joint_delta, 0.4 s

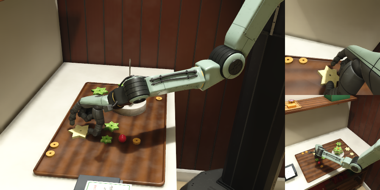R joints 21 20 69 -45 -56 80, 655 -345 29, 28 -20 -94, 12 -96 24, 36, tips 22 23 129, 27 103 150, 8 52 90, -14 48 79. Torso joints 735. Base. Camera 1125 385 624, -64 -61 -47, -70 71 4

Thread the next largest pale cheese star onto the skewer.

R505505474492518514499t500499500i500499500m500500500 B500500500
